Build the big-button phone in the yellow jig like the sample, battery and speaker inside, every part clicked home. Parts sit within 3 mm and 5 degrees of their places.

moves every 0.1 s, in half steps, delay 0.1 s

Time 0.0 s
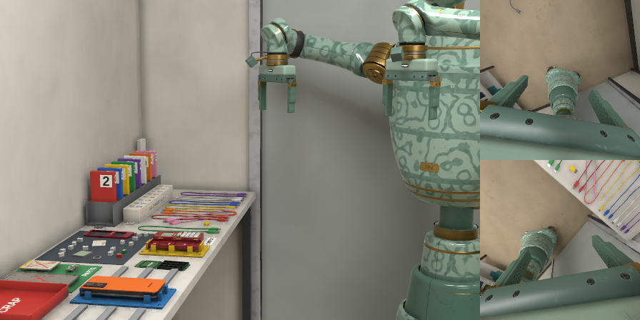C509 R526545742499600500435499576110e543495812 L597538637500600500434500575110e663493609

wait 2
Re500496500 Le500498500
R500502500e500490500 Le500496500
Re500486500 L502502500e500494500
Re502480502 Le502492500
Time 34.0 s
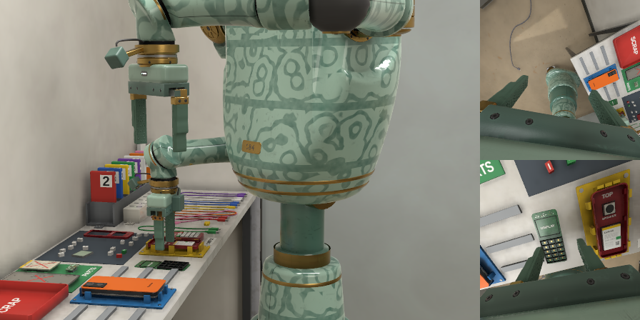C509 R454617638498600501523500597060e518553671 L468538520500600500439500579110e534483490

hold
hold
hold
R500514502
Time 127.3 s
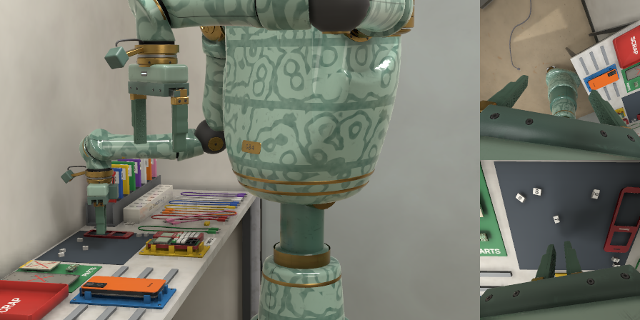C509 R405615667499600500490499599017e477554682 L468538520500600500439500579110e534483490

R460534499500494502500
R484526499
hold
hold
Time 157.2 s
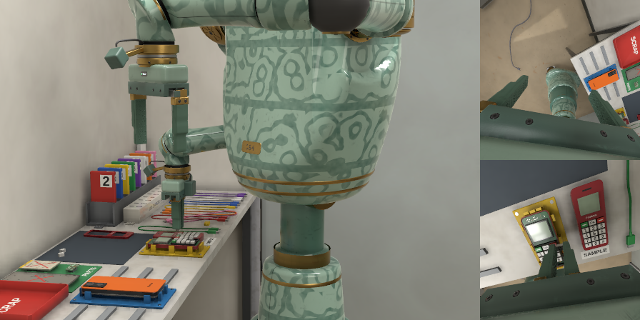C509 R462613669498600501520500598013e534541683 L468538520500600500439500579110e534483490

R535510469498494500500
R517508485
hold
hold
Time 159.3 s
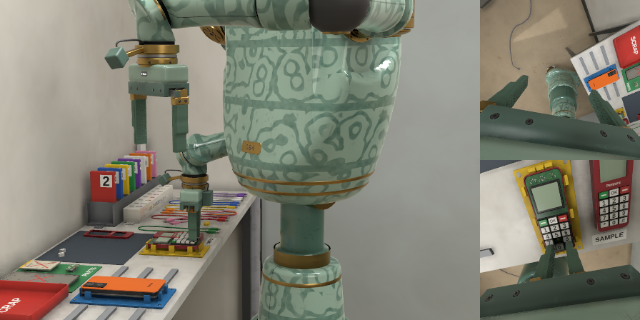C509 R469615663497600501516500599022e538539681 L468538520500600500439500579110e534483490

R498496500
hold
hold
R500500500500500500479
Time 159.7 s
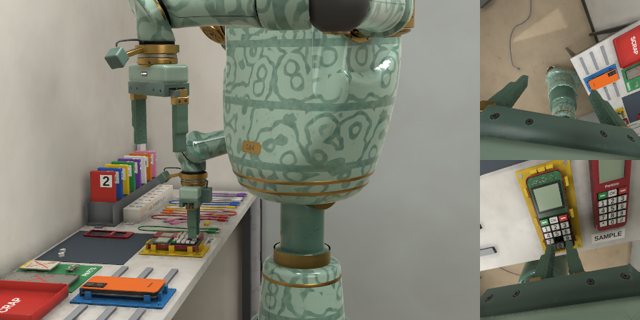C509 R469615663498600500516500599022e538539681 L468538520500600500439500579110e534483490

hold
hold
hold
hold
R502506500
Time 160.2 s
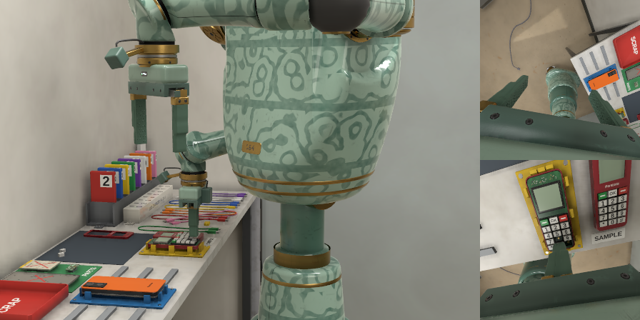C509 R469615663498600500516500599000e537539681 L468538520500600500439500579110e534483490

R502514500
R500516500
R500516500
R500516500
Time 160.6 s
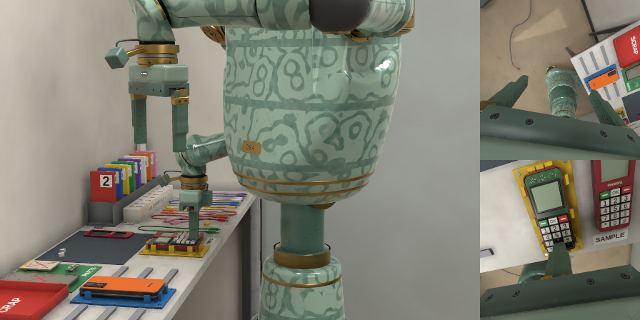C509 R469617663498600500516500599000e537540681 L468538520500600500439500579110e534483490

R500518500
hold
R500520500
hold
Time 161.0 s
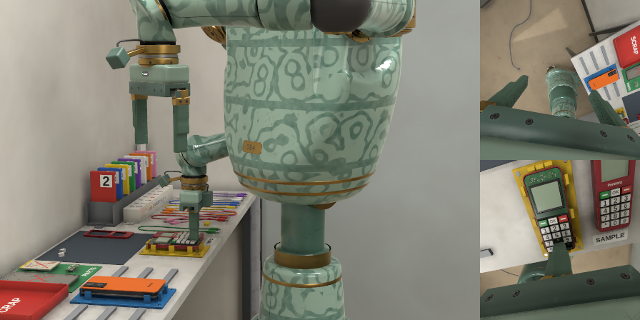C509 R469617663497600500516500599000e537540681 L469538519500600500439500579110e534483490

hold
hold
R500506500
R498492500
R488484500500502498500
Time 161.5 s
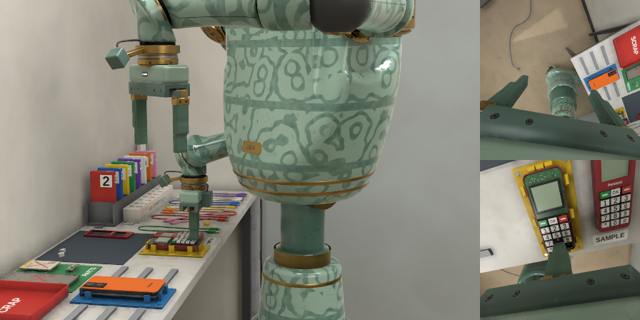C509 R469617663498600500516500599000e537540681 L468538520500600500439500579110e534484490

R476480498500506500521
R454484494500510500500
R433488491500516500500
R409492489500520500500
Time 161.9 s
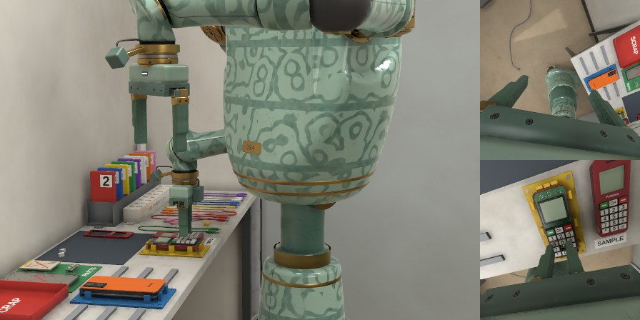C509 R460613662498600500523500597021e530546677 L468538520500600500439500579110e534483490

R394494489500524500500
R387496487500526500500
R387498487500526500500
R387498487500524500500
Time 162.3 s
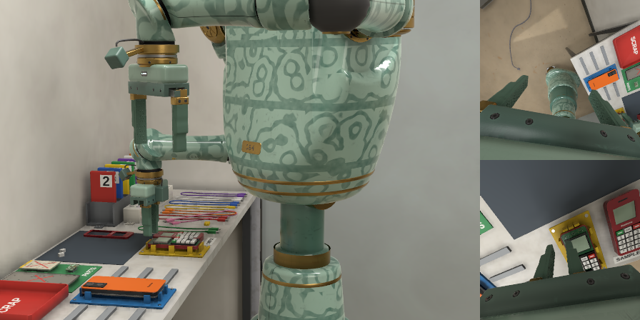C509 R436613659499600500541500591021e509557668 L468538520500600500439500579110e534483490

R389498488500524502500
R389498488502526502500
R389500488502526502500
R389504488500526502500
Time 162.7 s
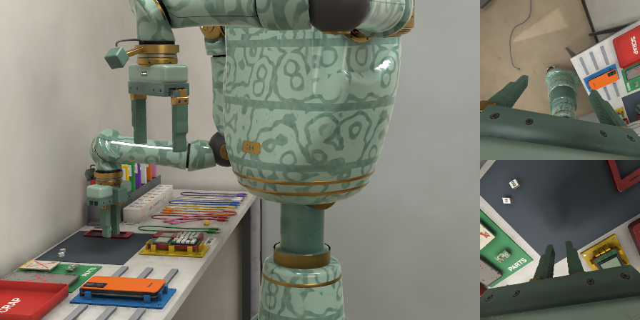C509 R412612657498600501557500582021e486559660 L468538520500600500439500579110e534483490

R391508488500526502500
R404512490502522500500e405478496
R424518493502516500500
R450526498500512502500
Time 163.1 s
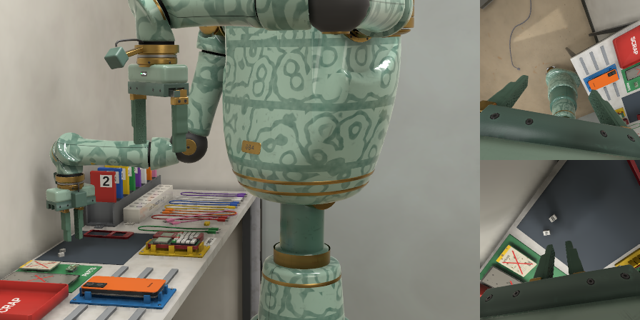C509 R393614654499600501569500572021e469556658 L468538520500600500439500579110e534483490

R470532497
R488522500502502502500
R498508502
R502502500500500502500
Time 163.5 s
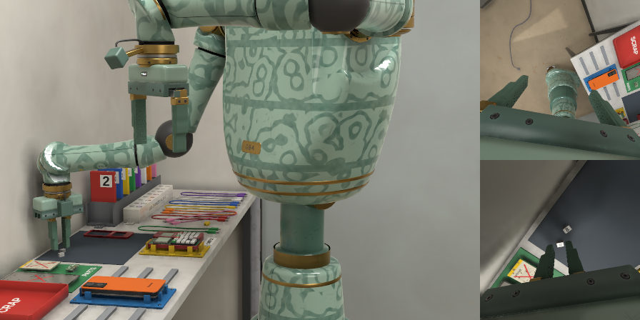C509 R387619654498600501572500569021e460553659 L468538520500600500439500579110e534483490

R502500500
R502500500
R502508500
R502514500500502500500
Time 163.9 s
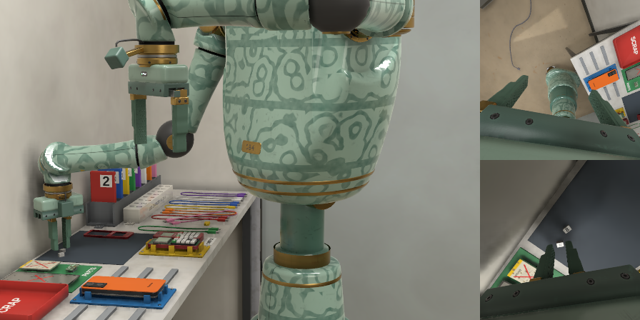C509 R387620654498600501572501569021e460553659 L468538520500600500439500579110e534483490

R502514500
R500510500
R500506500
R500502500500500500488
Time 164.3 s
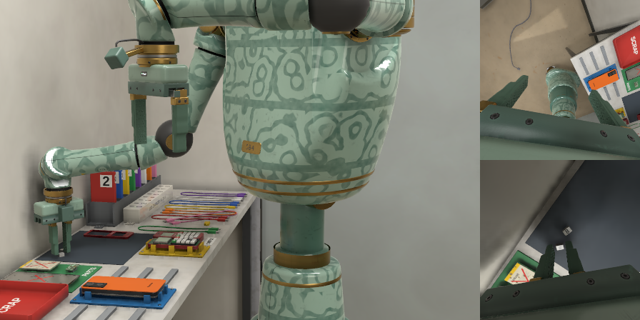C509 R387623654498600501573501569021e459553659 L468538520500600500439500579110e534483490

hold
R500500500
hold
R502498500500500500496
R502486500
R502474500
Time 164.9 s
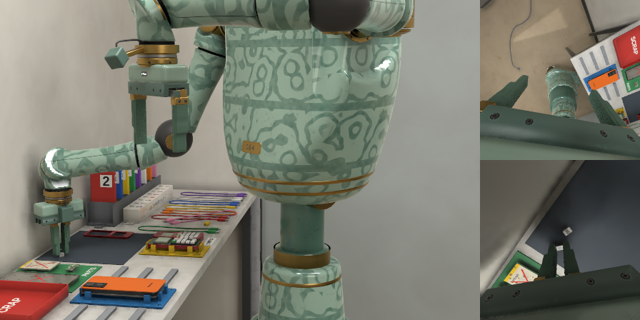C509 R387622654498600501573501569013e460553659 L468538520500600500439500579110e534483490

R512466502500496500500
R526462504500494500500
R545466508500490500500
R567476511500484500500
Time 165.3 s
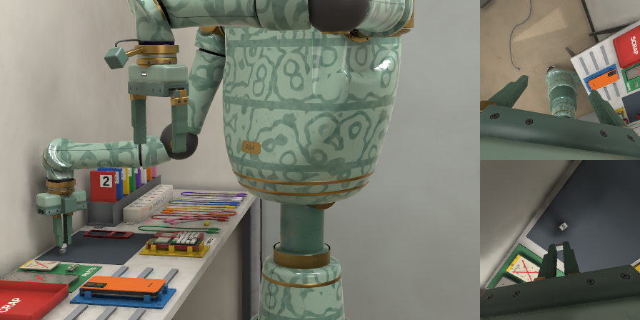C509 R391615654497600501571501571013e467556658 L468538520500600500439500579110e534483490

R591484515500478498500
R609490518500476498500
R616494519500474498500e613510529
R618498520500474498500
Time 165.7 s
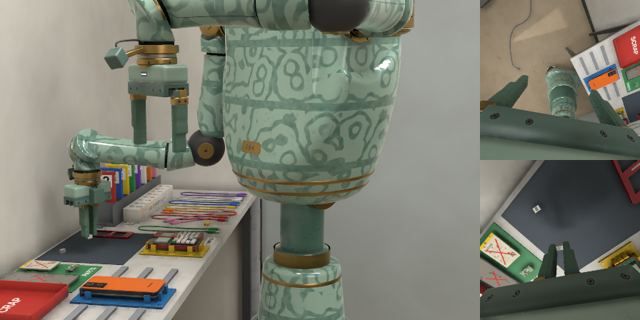C509 R411612658497600501559501581013e488559662 L468538520500600500439500579110e534483490

R617500517498474498500
R615500517498474498500
R614502519500474498500
R616504519500474500500
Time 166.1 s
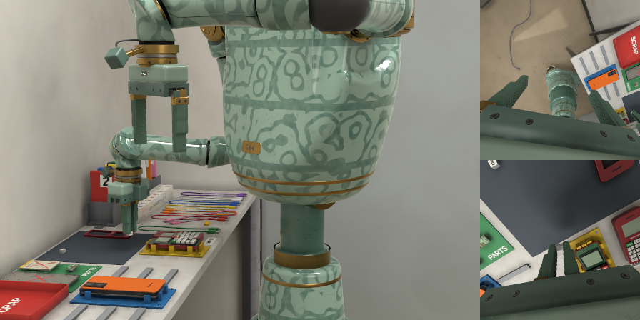C509 R435612661498600501542501591013e512556670 L468538520500600500439500579110e534483490

R614504519500474500500e606446548
R613504517500476500500e598438547
R599504514498478498500
R579504513498482498500
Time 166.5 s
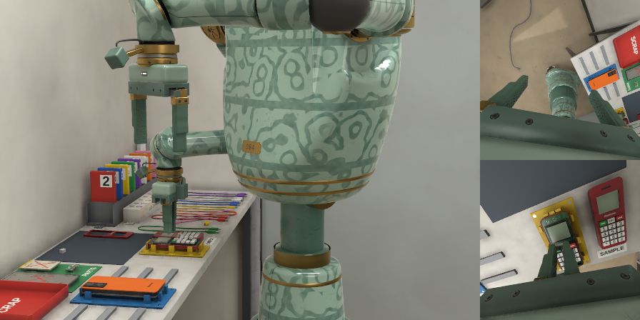C509 R459613665497600501524500597013e533543679 L468538520500600500439500579110e534483490

R553508509500488500500
R534510506500492500500
R516506503
hold
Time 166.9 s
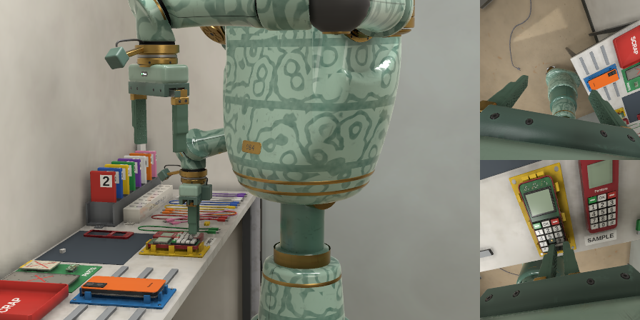C509 R470614667498600500515500599013e539538682 L468538520500600500439500579110e534483490

hold
R500506500500502502500
R502512500501502504500
R502516500
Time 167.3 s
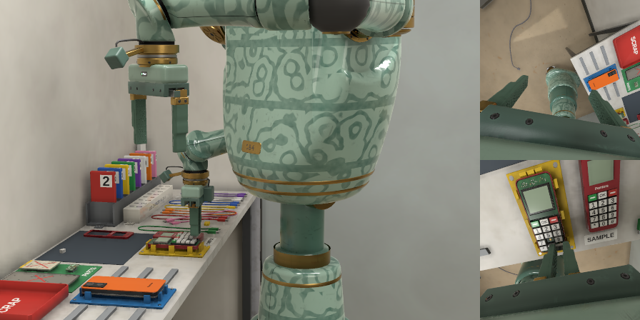C509 R470616667497600500516500599013e539538681 L468538520500600500439500579110e534483490

R500516500
R500510500
hold
R500506500
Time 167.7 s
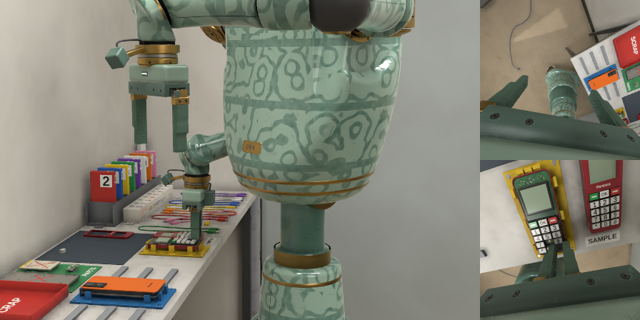C509 R470617667496600500516500599013e539538681 L468538520500600500439500579110e534483490

hold
R500506500500500500510
R500506500500500500509
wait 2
R499504494
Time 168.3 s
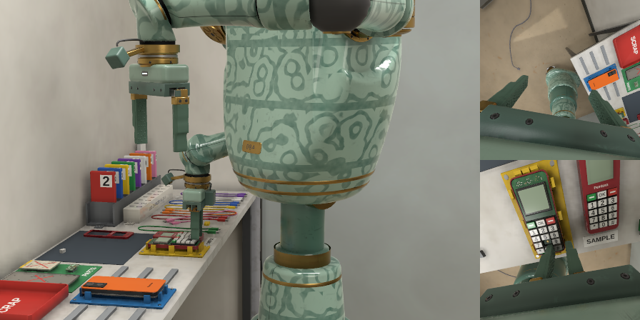C509 R470617668496600501516500599021e539538682 L468538520500600500439500579110e534483490

R499496494
R499488494
R498486498498500498500
R498490502499500496500
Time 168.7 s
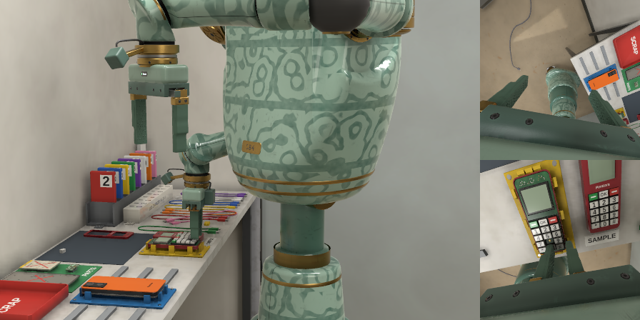C509 R470616667496600500516500599022e539537681 L468538520500600500439500579110e534483490

hold
hold
hold
R500498500500500500479
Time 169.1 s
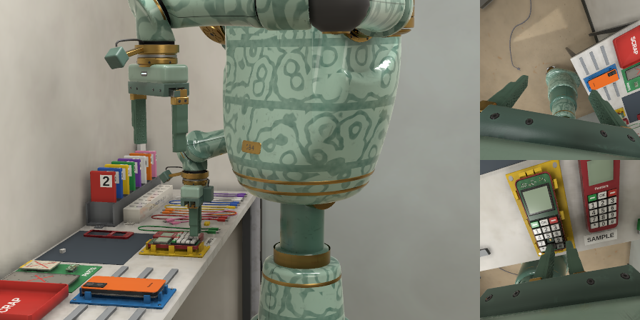C509 R470615667498600500516500599022e539538681 L468538520500600500439500579110e534483490

hold
R500500500
hold
R502504500
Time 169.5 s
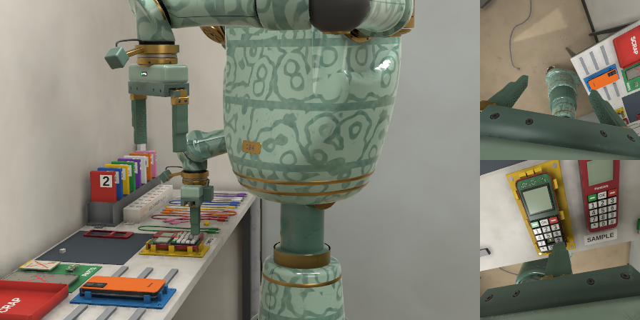C509 R470615667498600500516500599000e539538681 L468538520500600500439500579110e534483490

R502510500
R500514500
R500516500
R500516500
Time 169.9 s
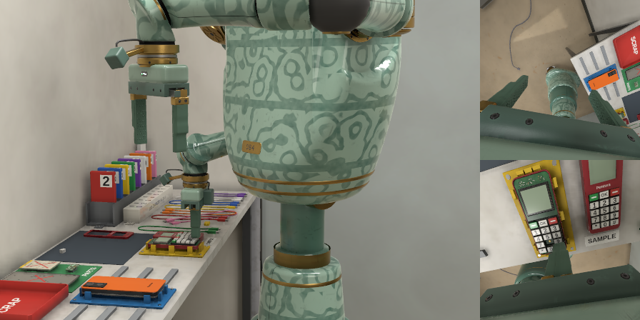C509 R470617667498600500516500599000e538538681 L468538520500600500439500579110e534483490

R502518500
R502520500
hold
hold
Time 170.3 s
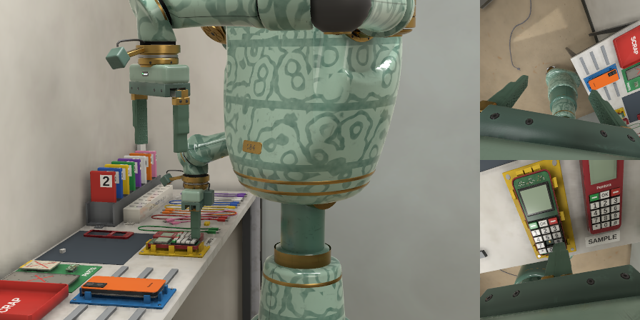C509 R470617667497600500516500599000e538538682 L468538519500600500439500579110e534483490

R502506500
R500494500
R490484498
R474480498500502500521
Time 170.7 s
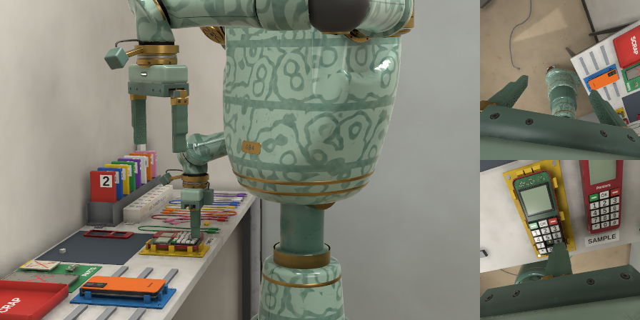C509 R469616667498600500516500599000e538539681 L468538520500600500439500579110e534483490

R452484496
R432488495500504500500
R410492495500506500500
R391494494500506500500
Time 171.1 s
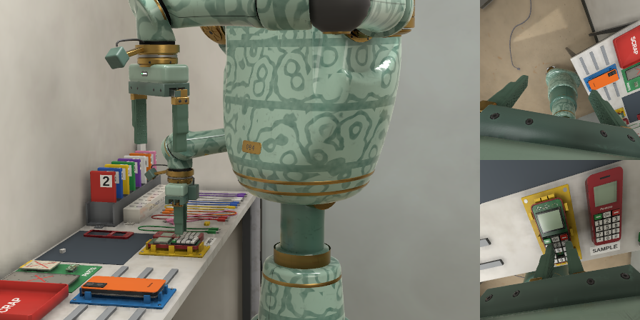C509 R455613666498600500519500598021e527547680 L468538520500600500439500579110e534483490

R386496493500506500500
R386496493500508500500
R386496493500508500500
R388498492500506500500
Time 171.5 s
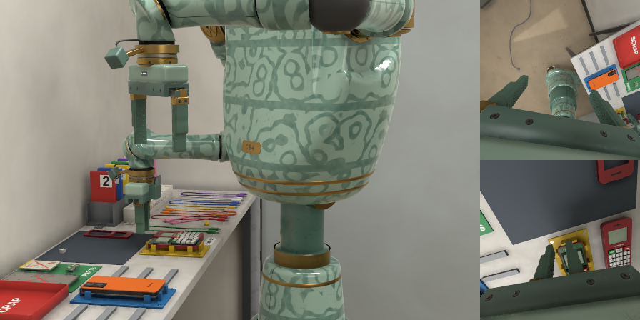C509 R430612664498600500524500597021e503556675 L468538520500600500439500579110e534483490

R388500492500506502500
R386500493502508502500
R386504493502508500500
R392508492500506500500
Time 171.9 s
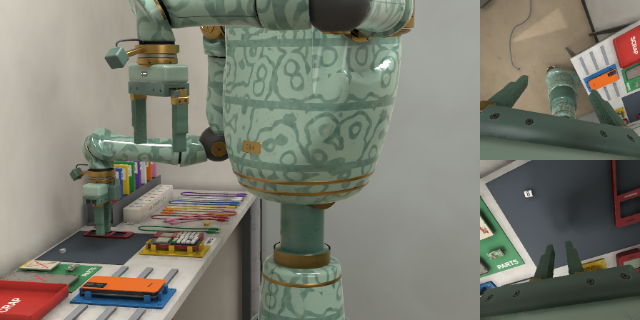C509 R406613662499600501530500596021e479557671 L468538520500600500439500579110e534483490

R404512494500506502500
R424518495
R450526498500502502500
R470530499500502502500
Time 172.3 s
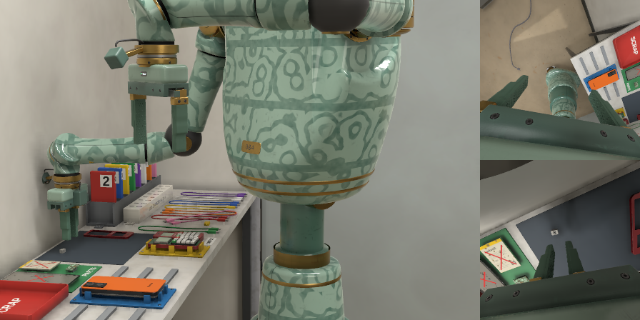C509 R389617661499600500533500595021e462553669 L468538520500600500439500579110e534483490

R486522500
hold
hold
hold
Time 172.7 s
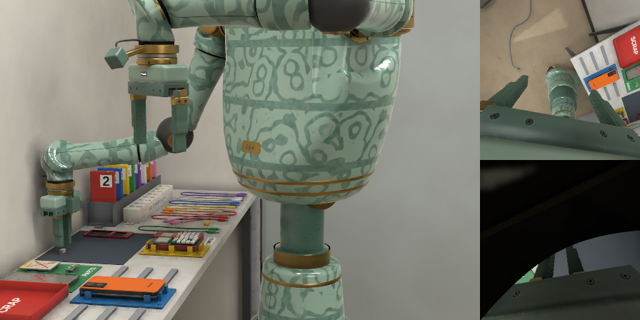C509 R387619661498600500533500594021e459552668 L468538520500600500439500579110e534483490

hold
hold
R502500498
hold
R502500498
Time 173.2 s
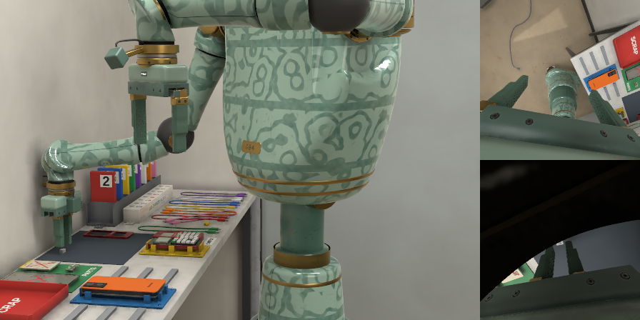C509 R387620661498600500533500594021e460552668 L468538520500600500439500579110e534483490

hold
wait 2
R500506502500502500500
R500512502500504500500
R500514502
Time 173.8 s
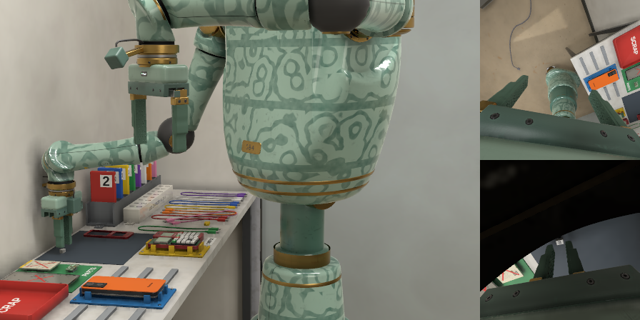C509 R387620661498600500534500594021e460552668 L468538520500600500439500579110e534483490

R500510500
R502506500
R502502500500500500488
hold
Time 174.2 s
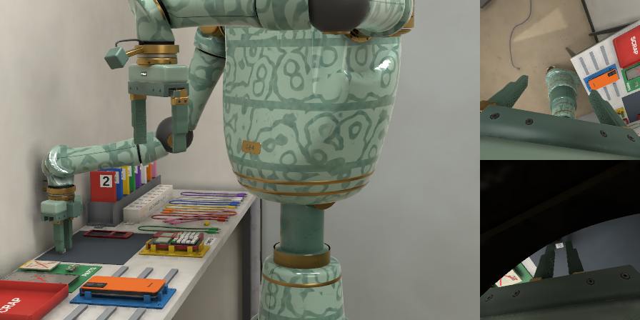C509 R387623661498600501535500594021e459552668 L468538520500600500439500579110e534483490

R500500500
hold
R500498500500500500496
R500486500
R502474500
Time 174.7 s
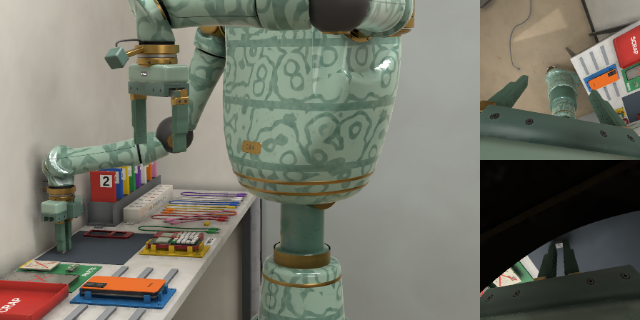C509 R387623661498600501535500594013e459552668 L468538520500600500439500579110e534483490

R514464500500498500500
R530460501
R559466502500496500500
R585474502500494500500
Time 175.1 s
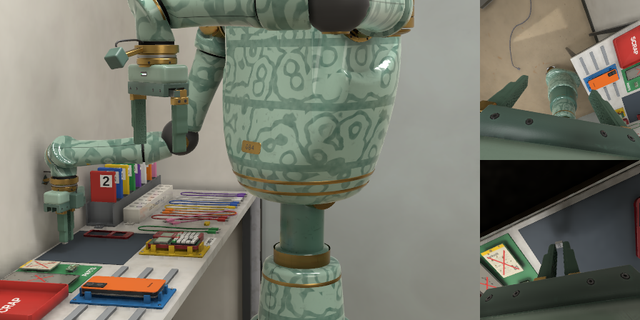C509 R392615661497600501534500594013e468555669 L468538520500600500439500579110e534483490

R607484504500492498500
R621492504500492498500e615512517
R627496503500492498500e622504520
R629500503500492498500
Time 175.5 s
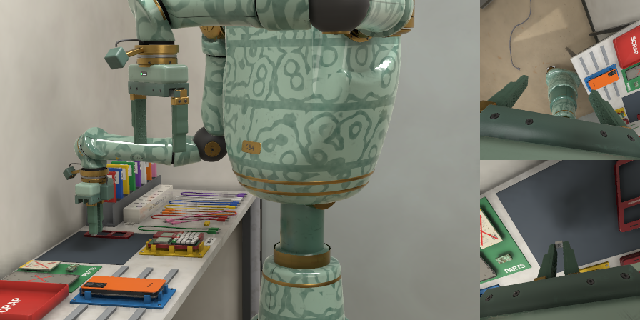C509 R415612662497600501528500596013e492558672 L468538520500600500439500579110e534483490

R627502503500492498500
R627502503498492498500
R627502503498492500500
R625504503500492500500
